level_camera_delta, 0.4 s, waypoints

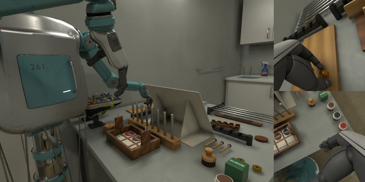R -93 37 444, -49 65 58, 69 70 -21, 96, tips 15 -12 123, 21 106 124, 4 106 125. L 89 388 1283, 0 100 0, -46 0 -89, 14, tips 15 -26 125, 15 -68 126, 6 -43 74. Base. Camera 416, -1 18 98, 100 4 0

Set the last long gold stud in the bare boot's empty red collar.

R500500500t500500500i500500500 L500501500501500500490t500493500i500505500m501501499 B500500500
